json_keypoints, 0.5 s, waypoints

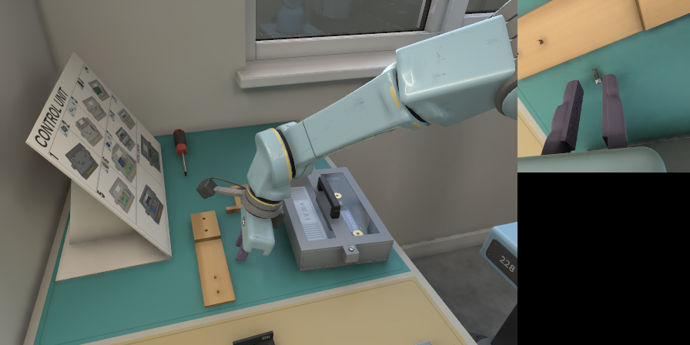R 649 -181 33, 34 -6 -94, -17 -98 0, 20. Base. Camera 738 264 495, -21 -80 -57, -97 25 1
{"arm": {"points": [608.4, -173.6, 145.8, 652.2, -160.7, 33.0, 645.2, -200.5, 33.0]}, "base": [0.0, 0.0, 0.000]}

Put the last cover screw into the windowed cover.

{"arm": {"points": [609.4, -177.0, 133.9, 651.7, -159.8, 21.1, 648.8, -200.1, 21.0]}, "base": [0.0, 0.1, 0.000]}
